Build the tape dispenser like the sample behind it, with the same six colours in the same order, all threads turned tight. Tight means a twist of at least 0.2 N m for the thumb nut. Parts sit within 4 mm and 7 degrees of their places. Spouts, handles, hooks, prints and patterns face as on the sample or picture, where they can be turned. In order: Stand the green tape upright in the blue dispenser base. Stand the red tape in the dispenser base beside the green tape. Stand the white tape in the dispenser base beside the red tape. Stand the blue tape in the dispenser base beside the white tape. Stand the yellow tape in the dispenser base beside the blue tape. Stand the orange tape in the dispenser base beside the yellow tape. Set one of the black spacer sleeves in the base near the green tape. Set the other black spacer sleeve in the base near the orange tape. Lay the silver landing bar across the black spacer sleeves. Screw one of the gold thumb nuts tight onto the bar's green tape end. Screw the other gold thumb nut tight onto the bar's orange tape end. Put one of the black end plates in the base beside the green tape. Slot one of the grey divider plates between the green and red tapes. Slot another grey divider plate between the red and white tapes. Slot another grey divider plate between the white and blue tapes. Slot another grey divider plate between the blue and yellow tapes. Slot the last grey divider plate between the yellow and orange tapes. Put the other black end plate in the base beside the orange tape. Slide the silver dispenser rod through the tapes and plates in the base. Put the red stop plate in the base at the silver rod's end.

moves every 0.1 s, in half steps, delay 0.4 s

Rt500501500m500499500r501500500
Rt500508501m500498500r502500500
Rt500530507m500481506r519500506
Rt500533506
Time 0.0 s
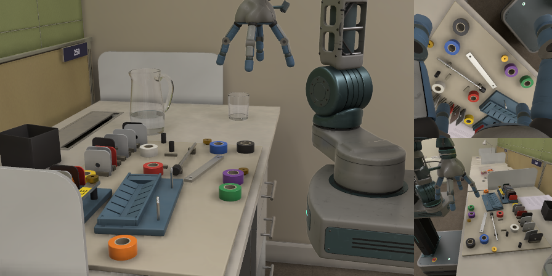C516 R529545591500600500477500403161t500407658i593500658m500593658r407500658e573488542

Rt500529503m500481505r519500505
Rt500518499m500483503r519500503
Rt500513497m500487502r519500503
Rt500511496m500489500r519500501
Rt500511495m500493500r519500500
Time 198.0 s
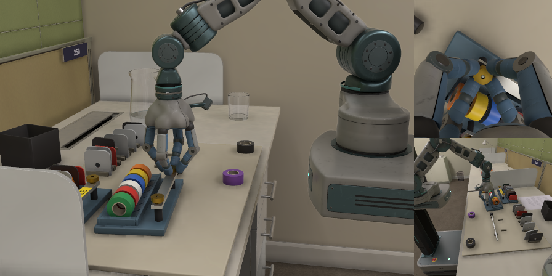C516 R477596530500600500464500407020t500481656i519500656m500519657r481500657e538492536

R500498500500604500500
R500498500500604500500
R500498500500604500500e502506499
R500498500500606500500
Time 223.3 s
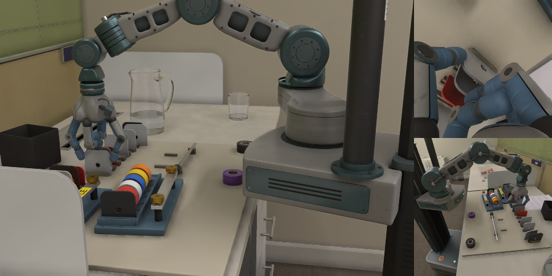C516 R427600562500600500402500518065t500458658i483500623m500542657r522500594e494507559

R526432439500498500500
R536464413500496497500
R540488399500494497500
R542496398
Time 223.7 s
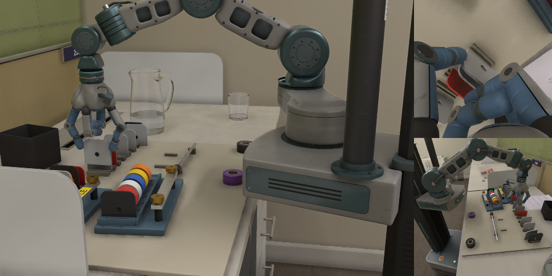C516 R427590561499600500402500518065t500458658i483500623m500542657r522500594e496502558

R542500398500496500500
R540500396500496500500
R542500395499496498500e523492459
R543500397499496498500e520496458
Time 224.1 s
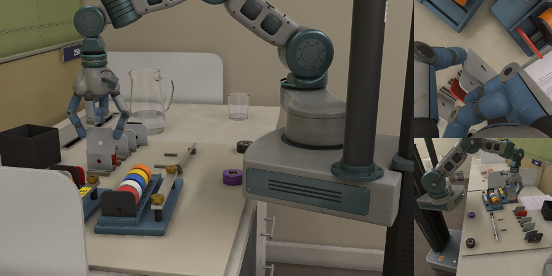C516 R434580544500600500401500516065t500458658i483500623m500542657r522500594e503495551

R542500398497496500500e517496461
R540500399497494500500e516496462
R538500409
R533500420500496500500
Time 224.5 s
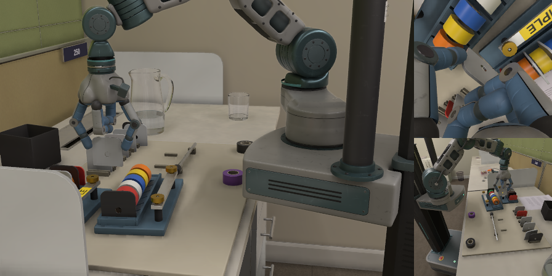C516 R443580522500600501401500513065t500458658i483500623m500542657r522500594e508491541

R524500443
R514500466
R506500485
hold
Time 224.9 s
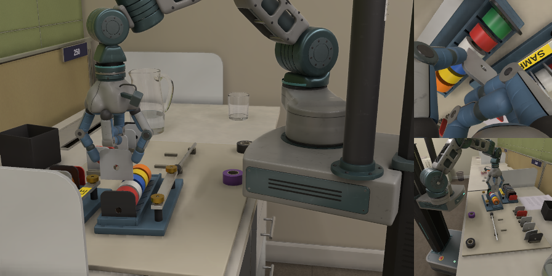C516 R451580502500600500400500510065t500458658i483500623m500542657r522500594e512490533

hold
hold
R498504501
R498510501500500497500
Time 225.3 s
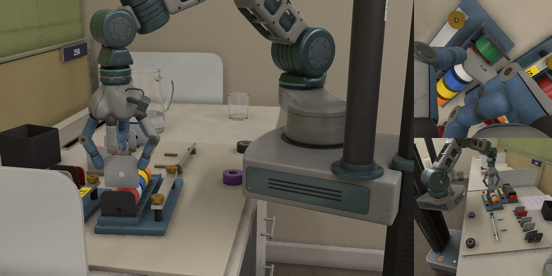C516 R455580493500600500400500509065t500458658i483500623m500542657r522500594e512490529

R498518501
R498524501
R500534500
R502540499
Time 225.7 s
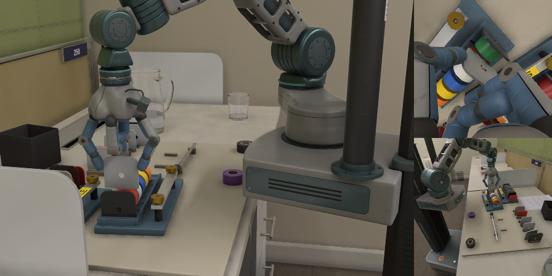C516 R455581493500600500400500509065t500458658i483500623m500542657r522500594e512490529

R500532500
R500518500
R500508500
hold
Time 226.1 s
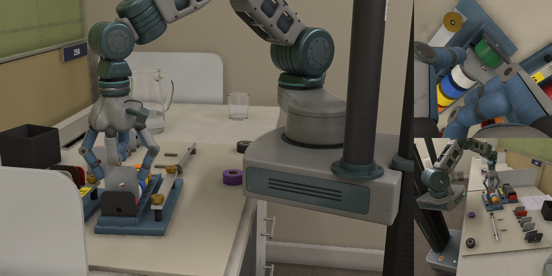C516 R455587493501600500400501509065t500458658i483500623m500542657r522500594e510492528

hold
R500498500
hold
hold
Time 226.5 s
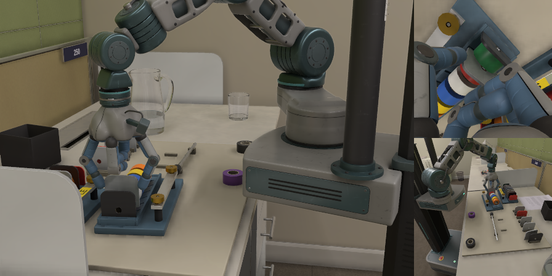C516 R455591493501600500400501509065t500458658i483500623m500542657r522500594e509494527

R500500500
R500502500501500502500
R500504500
R500504500
R500506500
R501510502
R500512500
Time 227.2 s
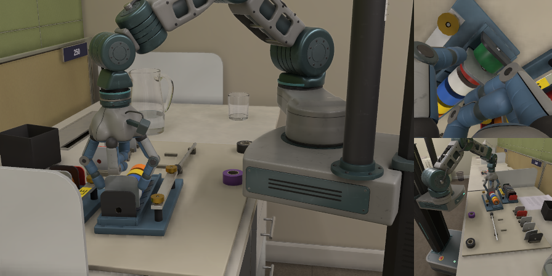C516 R455591493500600500400500509065t500458658i483500623m500542657r522500594e509494527

R500512500
R500512500
R501510502
R500506500
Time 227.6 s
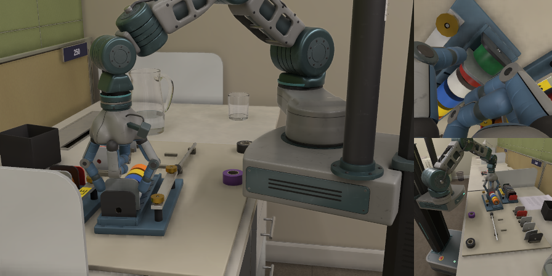C516 R455593493500600501400500509065t500458658i483500623m500542657r522500594e509494527

hold
hold
R500500500
Rt500492500m500507500
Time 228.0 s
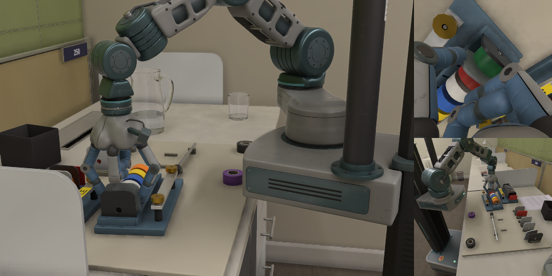C516 R455595493500600501400500509065t500458658i483500623m500542657r522500594e508495527

Rt500484499m500512500
Rt500480499m500513500
Rt500492500m500507500
Rt500504500m500499500
Rt500513500m500496500
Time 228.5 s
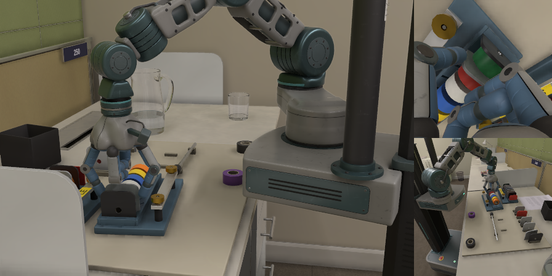C516 R455595493500600501400500509067t500457658i483500623m500543657r522500594e508496527

hold
Rt500507500
hold
hold
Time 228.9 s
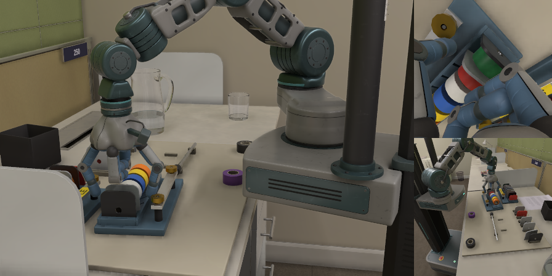C516 R455595493500600501400500509091t500443657i483500623m500553657r522500594e508496527

hold
R494468515
R487440536e518480526
R477452564500504500500
R470486585500506500500
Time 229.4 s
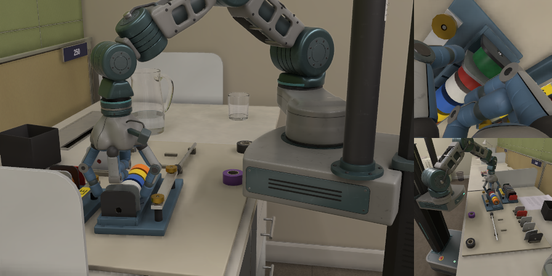C516 R455595493500600501400500509077t500455657i483500623m500550657r522500594e508496527

R463504595500506500500
R463506598500506500500
R464504600500506500500
R463506598500506500500
